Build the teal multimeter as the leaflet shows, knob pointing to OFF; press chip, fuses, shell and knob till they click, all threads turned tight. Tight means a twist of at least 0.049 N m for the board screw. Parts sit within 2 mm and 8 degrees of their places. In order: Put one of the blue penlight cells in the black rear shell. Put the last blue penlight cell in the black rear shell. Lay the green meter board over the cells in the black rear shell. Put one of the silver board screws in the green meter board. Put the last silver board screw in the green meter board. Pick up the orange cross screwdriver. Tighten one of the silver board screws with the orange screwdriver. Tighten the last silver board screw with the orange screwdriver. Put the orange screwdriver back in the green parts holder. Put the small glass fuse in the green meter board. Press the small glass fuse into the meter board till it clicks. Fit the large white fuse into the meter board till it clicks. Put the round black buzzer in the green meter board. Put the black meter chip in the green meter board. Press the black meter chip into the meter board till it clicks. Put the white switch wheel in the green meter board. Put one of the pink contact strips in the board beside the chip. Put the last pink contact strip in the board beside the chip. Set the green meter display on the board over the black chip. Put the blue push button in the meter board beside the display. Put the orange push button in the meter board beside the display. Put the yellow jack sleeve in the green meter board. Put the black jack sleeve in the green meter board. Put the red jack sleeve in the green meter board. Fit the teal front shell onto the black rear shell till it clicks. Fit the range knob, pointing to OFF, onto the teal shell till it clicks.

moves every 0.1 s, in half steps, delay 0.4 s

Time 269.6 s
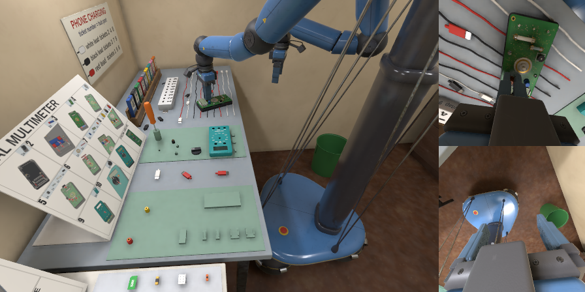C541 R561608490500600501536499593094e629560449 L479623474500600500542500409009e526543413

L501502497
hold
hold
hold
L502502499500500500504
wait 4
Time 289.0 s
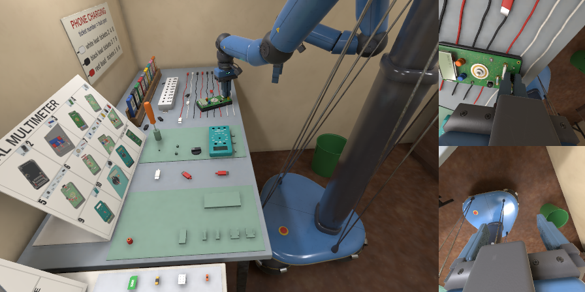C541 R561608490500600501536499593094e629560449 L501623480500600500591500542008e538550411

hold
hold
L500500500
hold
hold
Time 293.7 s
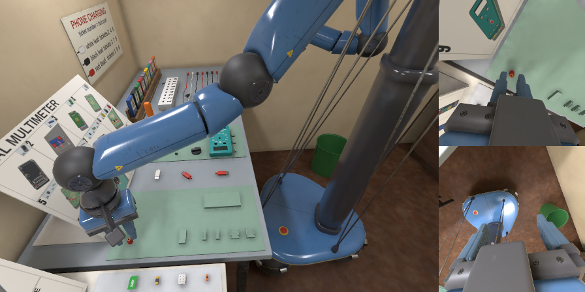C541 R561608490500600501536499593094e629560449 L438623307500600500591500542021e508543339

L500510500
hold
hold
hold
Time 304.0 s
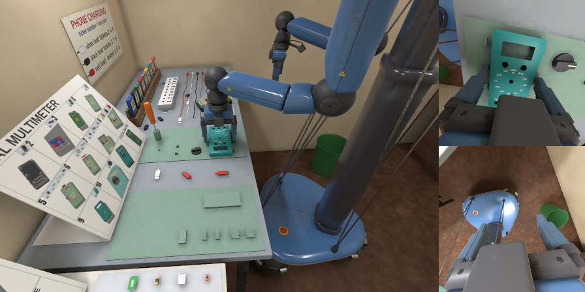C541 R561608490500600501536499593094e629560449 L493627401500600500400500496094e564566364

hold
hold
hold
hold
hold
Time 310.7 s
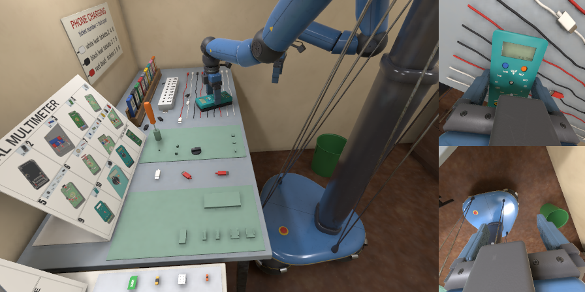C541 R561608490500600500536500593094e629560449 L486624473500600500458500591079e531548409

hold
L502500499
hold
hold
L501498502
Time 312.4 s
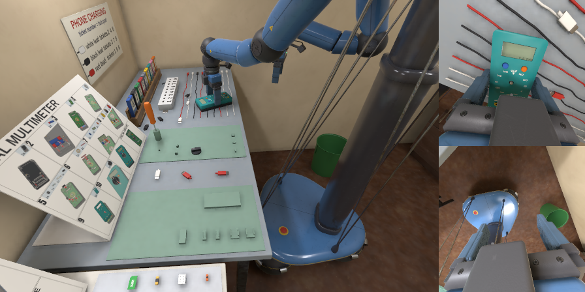C541 R561607490500600501536499593094e629560449 L486624473500600500458500591079e531547409

hold
hold
L501512497
L501502497499500498515
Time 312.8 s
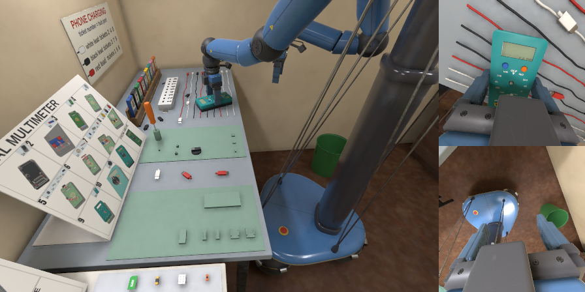C541 R561607489500600501536499593094e629560449 L486624473500600500458500591079e531547410

L501500497
hold
L502498499
hold
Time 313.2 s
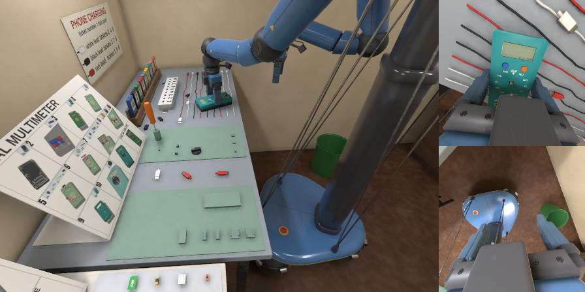C541 R561608490500600501536499593094e629560449 L486624473500600500458500591079e531547410

hold
hold
hold
hold
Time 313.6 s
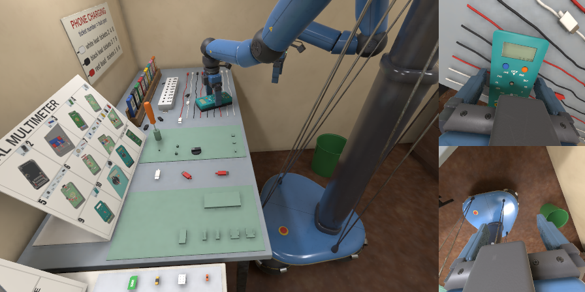C541 R561608490500600500536500593094e629560449 L486625473500600500458500591094e531548409

hold
L500498500501500502472
hold
L500500500500500500500
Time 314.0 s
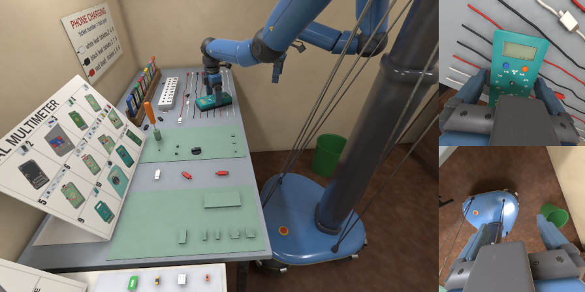C541 R561608490500600500536500593094e629560449 L486624473501600500458500591094e531548409

hold
hold
hold
hold
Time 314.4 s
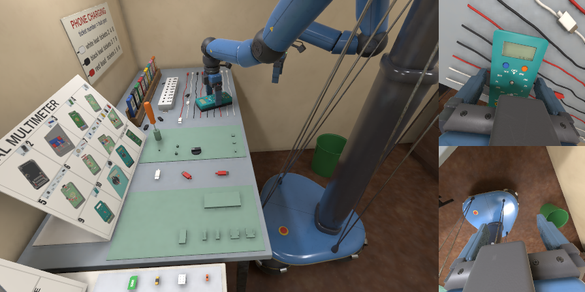C541 R561608490500600501536499593094e629560449 L486624473500600500458500591087e531548409

L500498500
L500496500
L500496500
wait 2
L500502500
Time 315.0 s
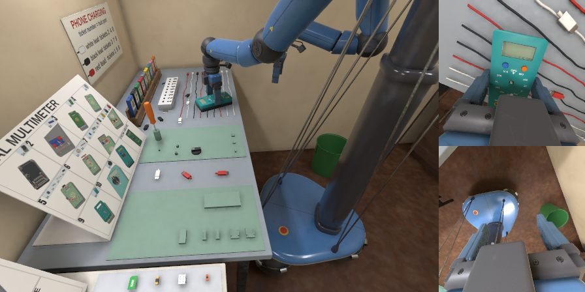C541 R561608490500600501536500593094e629560449 L486624473500600500458500591079e531548409

L500504500
L500504500
L500508500
L500512500
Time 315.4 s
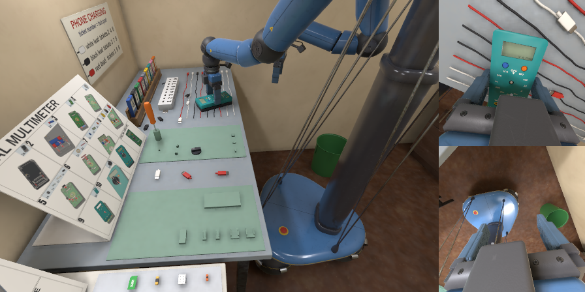C541 R561608490500600501536500593094e629560449 L486624473500600500458500591079e531548409

L500518500
L500524500
L500528500
L499530498
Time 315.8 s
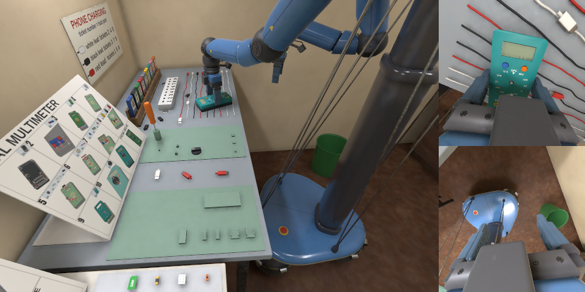C541 R561607490500600501536499593094e629560449 L486624473500600500458500591079e531547410

L499532498
L499534498
hold
hold
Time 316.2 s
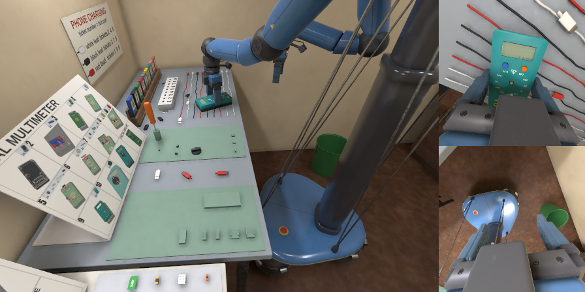C541 R562607489500600501536499593094e629560449 L486624473499600500458500591079e530547410

L499528498
L499522498
L499516498
L500510500
L500504500
L500500500
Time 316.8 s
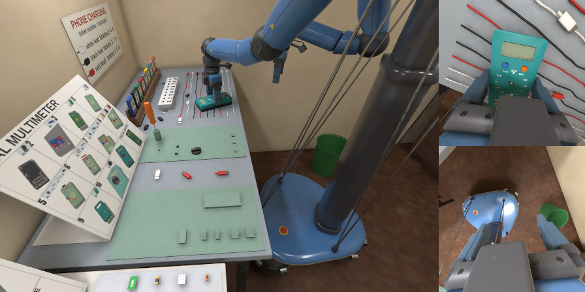C541 R562607489500600501536499593094e629560449 L486624473500600500458500591079e530547410

L500498500
L500496500
L501496497
L500494500
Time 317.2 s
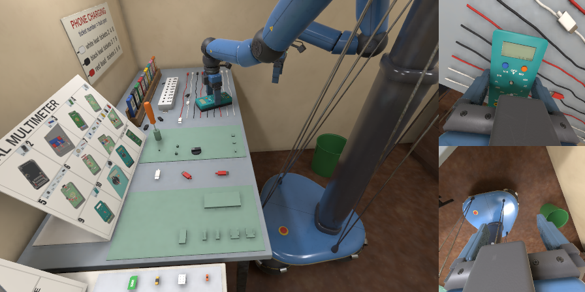C541 R561608490500600501536500593094e629560449 L486624473500600500458500591079e531548409

L500494500
L500494500
L502496499
L502496499
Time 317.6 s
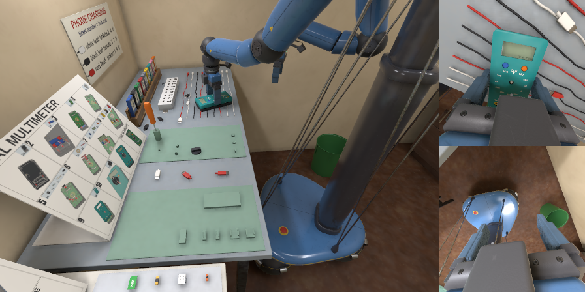C541 R561608490500600501536500593094e629560449 L486624473500600500458500591079e531548409

hold
hold
hold
L500488500
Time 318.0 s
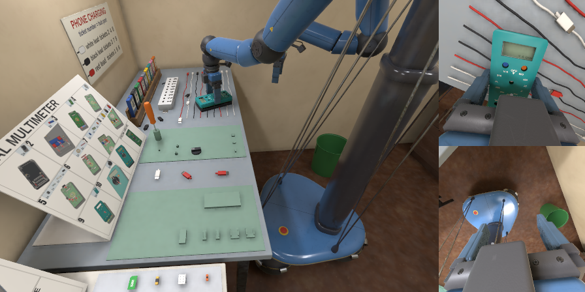C541 R561608490500600500536500593094e629560449 L486622473500600500458500591079e531548409

L499476498
L501468496
R500498500 L500464489
R500492500 L498476471
R497488499500498500500 L497492448
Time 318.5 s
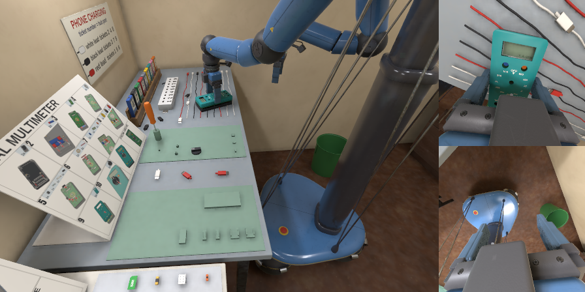C541 R561608490500600500536500593094e629560449 L486621473500600500458500591079e531548409

R488490496500496500500 L496498421
R471496491500492500478 L494500398
R448498484500486500500 L493502384
R425498480500480500500 L494502379
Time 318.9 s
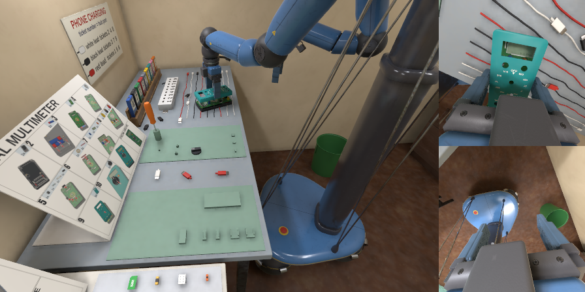C541 R561607490500600500536500593094e629560449 L486615470500600500458500591079e533551405

R405500476500476500500 L493502377
R389500473500472500500 L493502382
R381500469498470501500 L493500396
R381500468498468501500 L496500417
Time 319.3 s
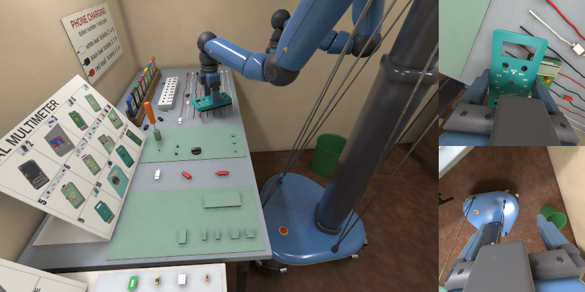C541 R552605487500600501528499596094e622563457 L485614445500600501458499591079e541561386

R381500469498468501500 L497502444
R381498469498470501500 L499502466
R381498469500470500500 L499500484
R382502471501468502500
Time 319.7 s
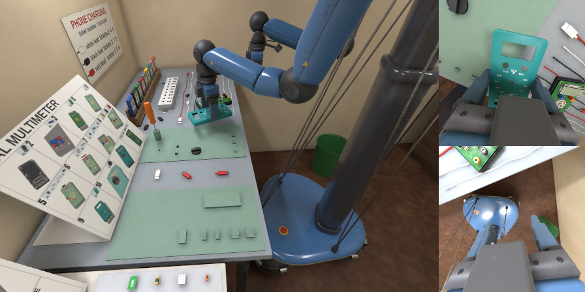C541 R531606482500600501509499600072e606566464 L483614424500600501458499591079e547564376

R384514471499468503500
R389530473499470503500
R405546476499476503500
R426558481501482502500
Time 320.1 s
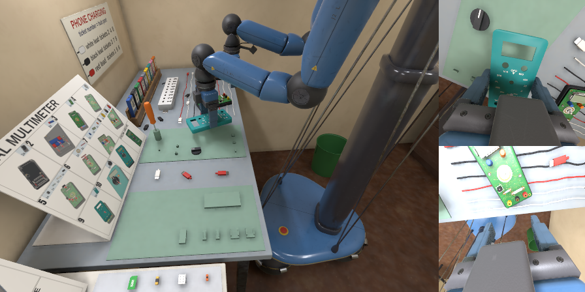C541 R505606475501600501486499599072e582564467 L483615415500600500458500591079e550565372

R452550489501488502500
R475532496499492503500
R491516499
R498504501
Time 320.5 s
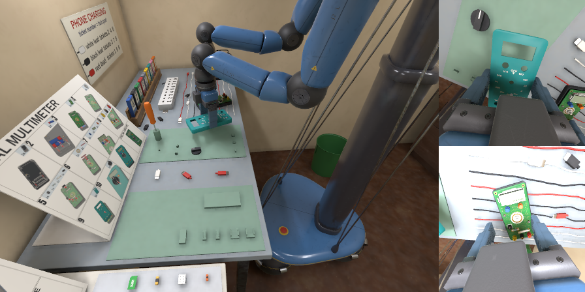C541 R481612468501600500464500593072e560556466 L483615415500600500458500591079e550565372

hold
R501500502500500500500
hold
hold
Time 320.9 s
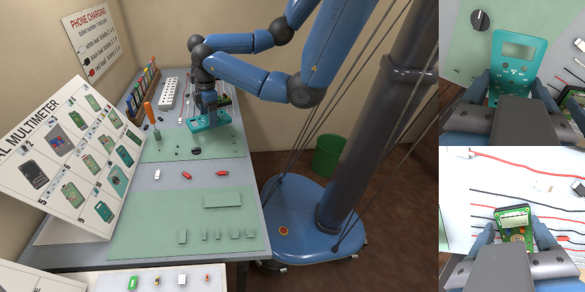C541 R473620466500600500458500591072e553552466 L483615415500600500458500591079e550565372

R500502500
R500504500
R499508498
R499510498
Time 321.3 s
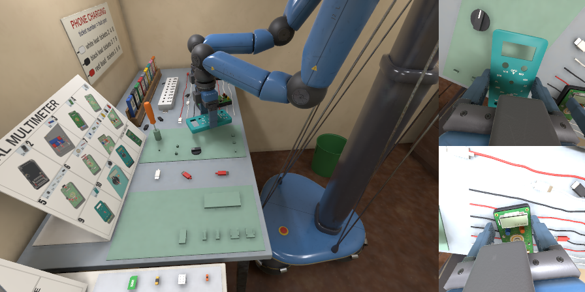C541 R473620467500600500458500591072e553552466 L483615415500600500458500591079e550565372

R500510500
R500510500
R500506500
R502502499
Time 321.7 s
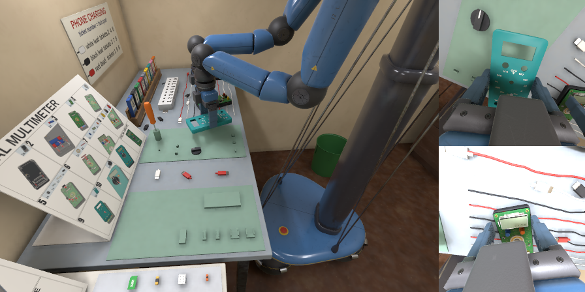C541 R473621467500600500458500591072e552552466 L483615415500600500458500591079e550565372

R503500497
hold
R502500495
R502500495
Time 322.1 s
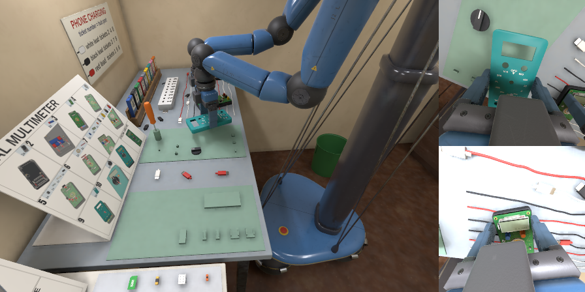C541 R473623466500600500458500591072e552552466 L483615415500600500458500591079e550565372

hold
R501498497
hold
hold
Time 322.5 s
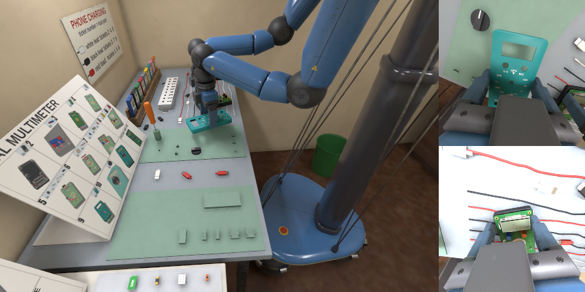C541 R473623466500600500458500591072e552552465 L483615415500600500458500591079e550565372

hold
R503488501
R509472501500502500500
R526450508500508500500
